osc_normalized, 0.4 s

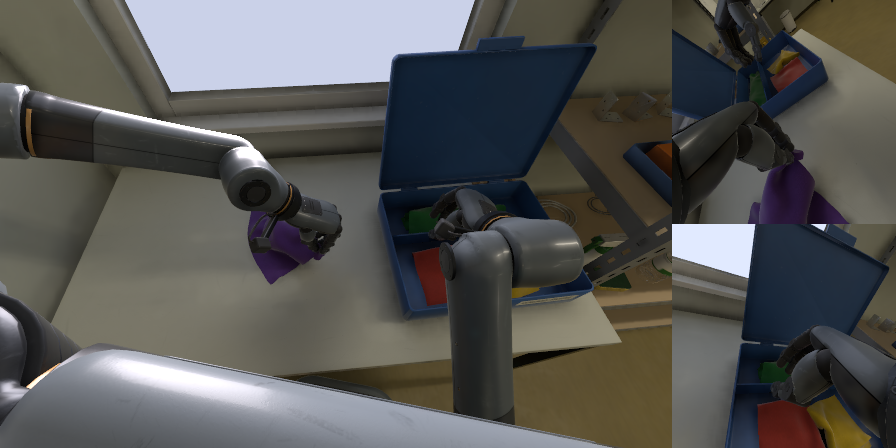R 449 -124 953, 19 30 -93, 97 -18 14, 22, tips 17 27 123, 25 66 124, 6 66 125, -14 66 121. L 399 94 889, -2 6 -100, -37 93 6, 0, tips 15 -38 125, 24 -52 125, 6 -51 125, -13 -48 121. Base. Head 10 56. Camera 120 12 1398, 55 10 -83, 17 -99 0

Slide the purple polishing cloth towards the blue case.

[0.000, 0.000, 0.000, 0.000, 0.000, 0.000, 0.53, 0.000, 0.000, 0.000, 0.000, 0.000, 0.000, 0.000, 0.000, 0.000, 0.000, 0.000, 0.000, 0.002, -0.088, -0.141, 0.026, 0.008, -0.070, 1.00, 0.000, 0.000, 0.000, 0.000, 0.000, 0.000, 0.000, 0.000, 0.000, 0.000, 0.000, 0.000, 0.000, 0.000, 0.000, 0.000, 0.000]
